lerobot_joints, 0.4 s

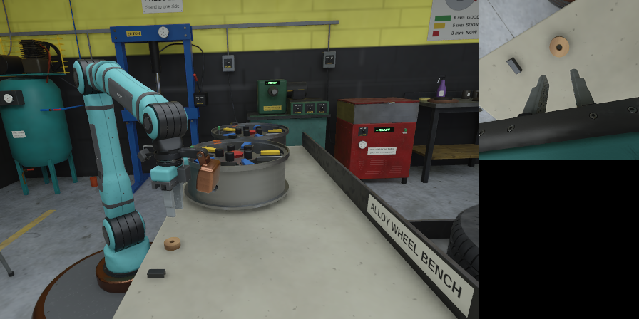R joints 109 -11 117 0 74 -35, -90 -449 119, 1 0 -100, 96 28 1, 34. Base. Camera -564 -931 435, 82 50 -28, 51 -86 -3
{"j1.pos": 108.8, "j2.pos": -10.6, "j3.pos": 116.8, "j4.pos": 0.4, "j5.pos": 74.1, "j6.pos": -35.4, "grip.pos": 31, "forward.pos": 0.0, "left.pos": 0.0, "turn_left.pos": 0.0}

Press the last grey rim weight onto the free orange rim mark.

{"j1.pos": 116.7, "j2.pos": -4.1, "j3.pos": 116.4, "j4.pos": 0.0, "j5.pos": 67.7, "j6.pos": -54.2, "grip.pos": 31, "forward.pos": -0.1, "left.pos": -0.1, "turn_left.pos": 0.0}
